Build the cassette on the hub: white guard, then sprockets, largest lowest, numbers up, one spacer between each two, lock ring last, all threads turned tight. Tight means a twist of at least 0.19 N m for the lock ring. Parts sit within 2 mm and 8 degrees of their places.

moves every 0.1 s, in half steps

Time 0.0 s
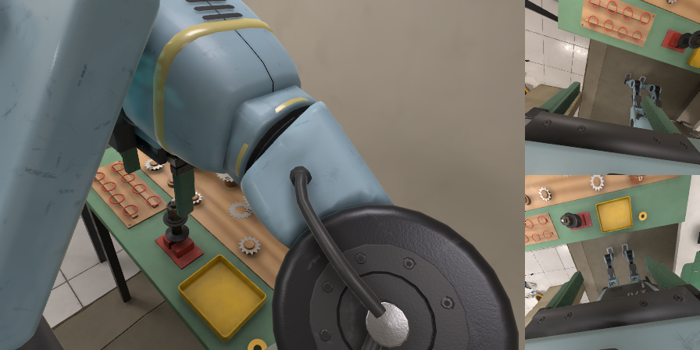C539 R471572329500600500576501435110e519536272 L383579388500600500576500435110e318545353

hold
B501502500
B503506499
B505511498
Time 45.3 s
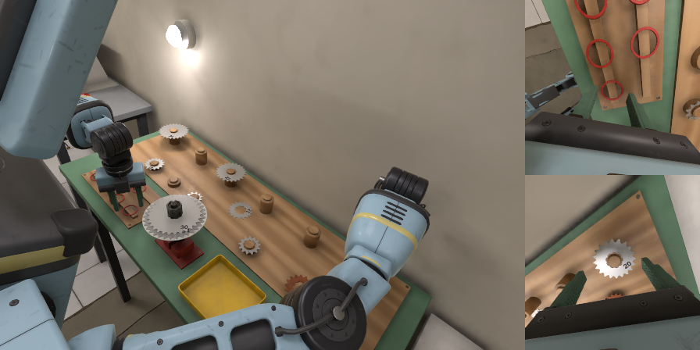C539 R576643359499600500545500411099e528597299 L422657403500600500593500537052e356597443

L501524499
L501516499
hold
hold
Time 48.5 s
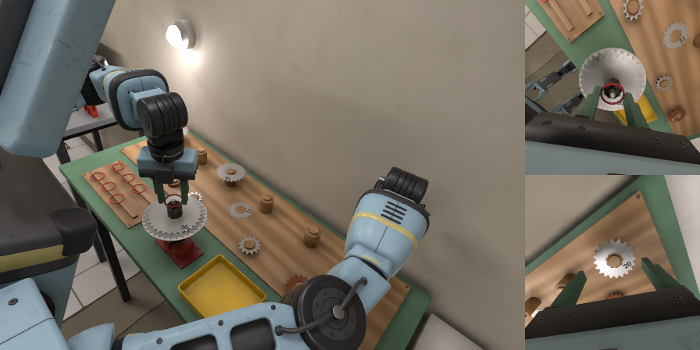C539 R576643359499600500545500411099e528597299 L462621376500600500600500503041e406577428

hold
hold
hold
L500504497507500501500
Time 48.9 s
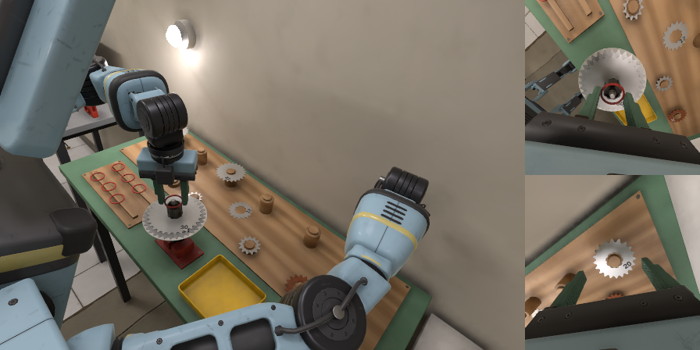C539 R576643359499600500545500411099e528597299 L462622376500600501600500503041e405577428

L501508496511500503500
L501510496509500503500
L500510500
hold
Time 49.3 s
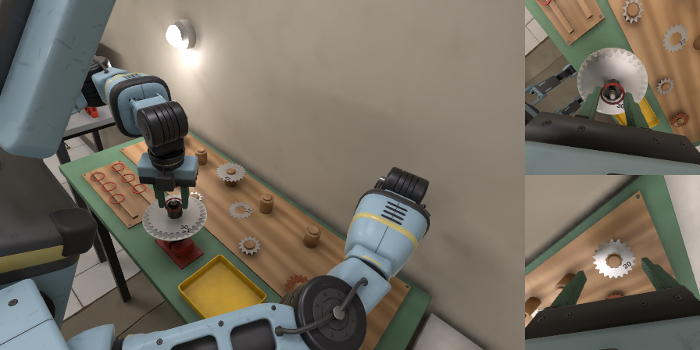C539 R576643359499600500545500411099e528597299 L462624376499600506600501503041e408577426

L500504503
L500502503
L500502503497500500500
L500502503493500499500
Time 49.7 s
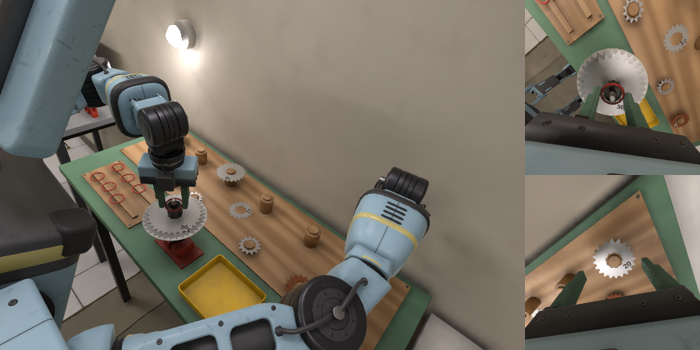C539 R576643359499600500545501411099e528597299 L462624376499600504600501503041e407577427

L500502503492500500500
L499502501494500500500
L500504500496500499500
L500502500497500500500
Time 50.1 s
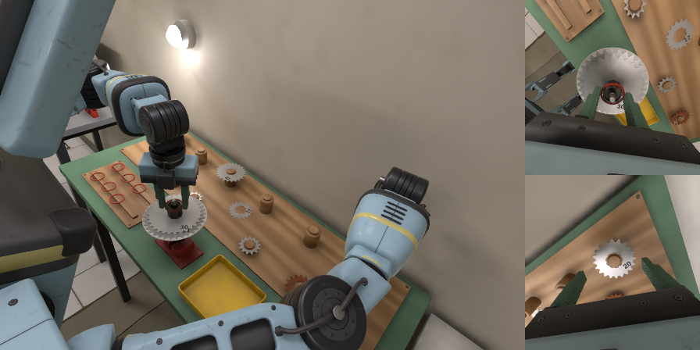C539 R576643359499600500545501411099e528597299 L462625376499600499600501503041e406579428

hold
L500500500
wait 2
L500506500
L500512500
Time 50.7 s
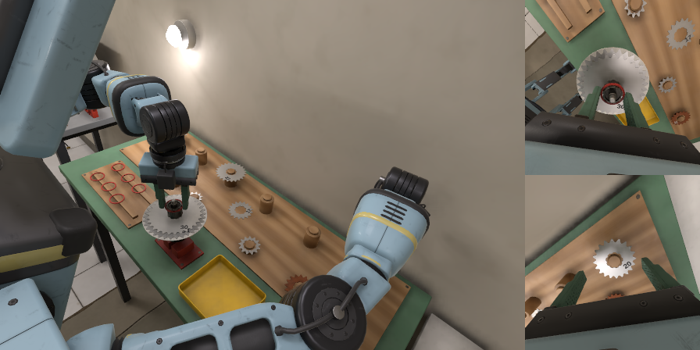C539 R576643359499600500545500411099e528597299 L462625376499600499600501503041e406580428

L500520500
L500524500
L499522499
L499516499
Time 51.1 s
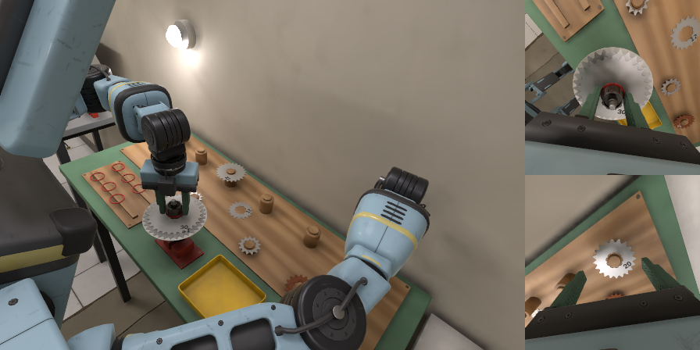C539 R576643359499600500545500411099e528597299 L462630376499600499600501503041e406582428

L500508500
L500502500500500500511
hold
hold
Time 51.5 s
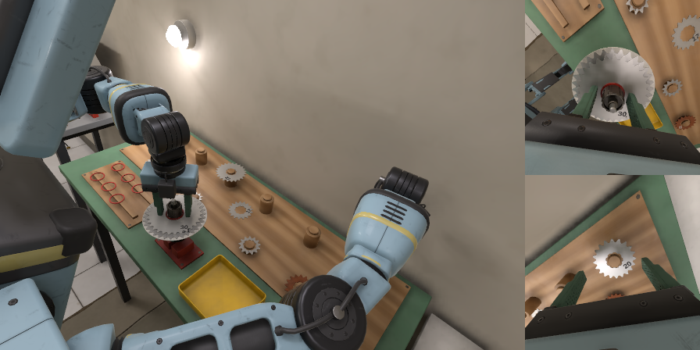C539 R576643359499600500545500411099e528597299 L462631376499600499600501503052e406583428

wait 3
L500498500
L500488500
L501474501
L499454504
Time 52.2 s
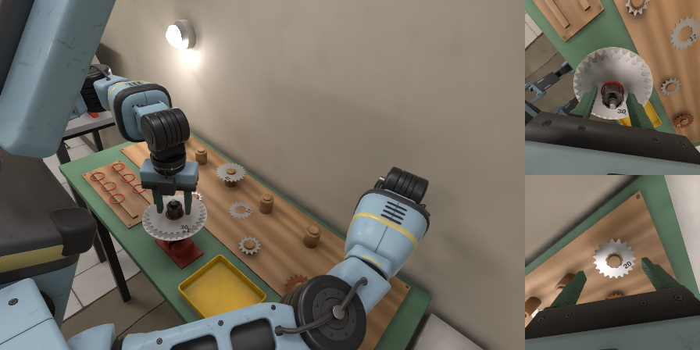C539 R576643359499600500545500411099e528597299 L462628376499600499600501503052e406582428

L493440513501498496500
L484454537503496489500e457470522
L473480560504494484500
L463504581505492477500
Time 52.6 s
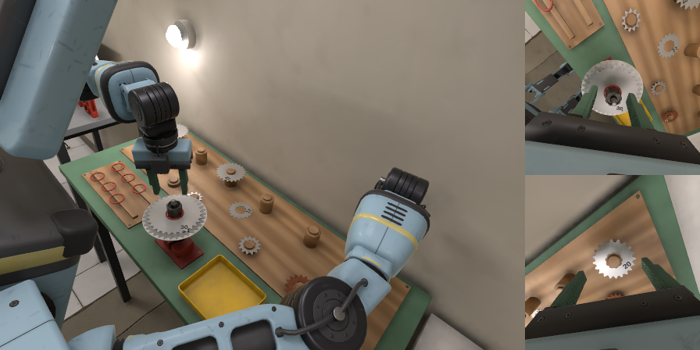C539 R576643359499600500545500411099e528597299 L458619383506600501600494506052e397576433

L459514591507492473472
L457520597507492473500
L457520597508492474500
L458520596509490473500
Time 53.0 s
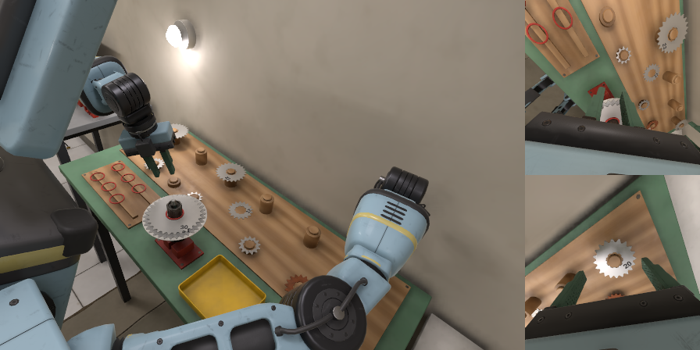C539 R576643359499600500545501411099e528597299 L449623404526596507596473511024e371583442

L458520596508490472500e369530507
L457520597507492473500e370526494
L457518597507492473500e375526482
L457518597508490472500e379522473
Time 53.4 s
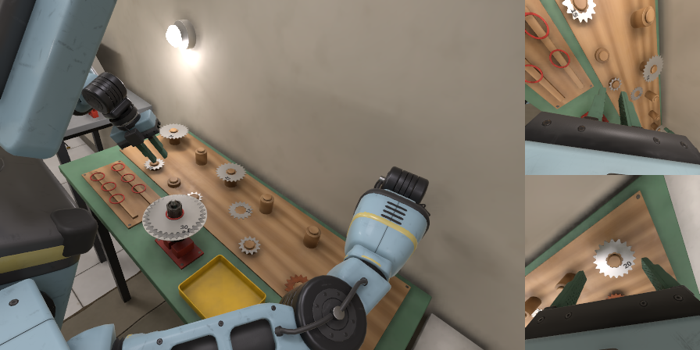C539 R576643359500600500545501411099e528597299 L440627426545588514587453515024e343589442

L457518597508490472500
L457518597507490473500
L455516598507492473500
L455516601508490472500
